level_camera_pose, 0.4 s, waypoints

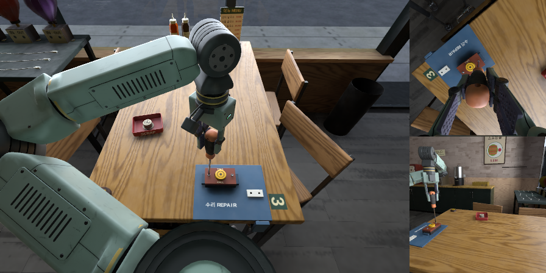R 15 389 304, 0 100 0, -80 0 60, 30. Base. Head 0 50. Camera 596, 0 77 64, 100 0 0
R504597326500600500420500560030 B500500500 E500500

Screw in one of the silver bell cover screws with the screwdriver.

R504597327500600500402500481022
